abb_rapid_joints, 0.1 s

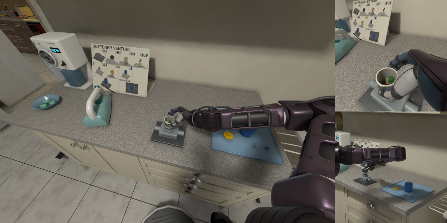R joints 96 65 -117 131 20 -37 132, 467 -104 113, 15 69 -71, 98 -20 0, 40, tips 13 11 104, 20 63 105, 5 64 105, -9 36 47, -18 35 43. Torso joints 716. Base. Camera 129 -20 528, 68 -15 -72, -21 -98 0
MoveAbsJ [95.7,64.5,-117.5,131.0,20.4,-36.5,131.9], vmax, fine, tool0;
g_MoveTo 39.9;
Set_thumb [13.4,11.0,104.2];
Set_index [19.9,63.4,105.3];
Set_middle [5.5,63.6,104.9];
Set_ring [-8.7,36.2,47.3];
Set_little [-18.2,34.8,42.8];
Set_torso [716.0];
Set_base [0.0,0.0,0.0];

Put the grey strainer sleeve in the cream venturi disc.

MoveAbsJ [94.3,64.4,-117.1,130.7,19.1,-36.5,132.5], vmax, fine, tool0;
g_MoveTo 24.9;
Set_thumb [14.8,27.1,101.5];
Set_index [19.0,54.1,104.2];
Set_middle [5.3,56.5,103.1];
Set_ring [-9.0,35.6,47.0];
Set_little [-17.9,34.8,42.7];
Set_base [-0.1,-0.1,0.0];
